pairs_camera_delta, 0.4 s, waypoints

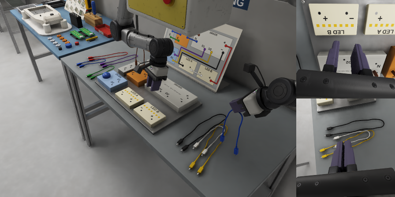R 286 24 752, -44 23 87, 77 -41 50, 2. L 21 -54 989, -17 83 53, -47 -54 70, 26. Base. Camera 714, -1 -79 -62

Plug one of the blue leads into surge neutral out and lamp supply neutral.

R: position x=+0 y=+0 z=+1 grip=-2 | L: position x=-1 y=+0 z=+0 rotation rx=+0.1 ry=+0.0 rz=+0.0 | base forward=+1 left=-72 turn_left=-0.1
